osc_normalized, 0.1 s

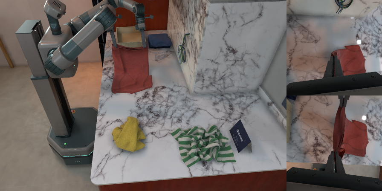R 429 71 180, 16 -20 -97, 0 -98 20, 5. L 647 63 175, 13 -31 -94, 0 -95 31, 4. Base. Camera 534 -1387 959, 5 75 -66, 100 -7 -1

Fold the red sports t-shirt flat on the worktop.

[0.000, 0.094, -0.052, -0.014, -0.005, -0.002, 0.94, 0.002, 0.092, -0.049, -0.020, 0.005, 0.000, 1.00, 0.000, 0.000, 0.000]
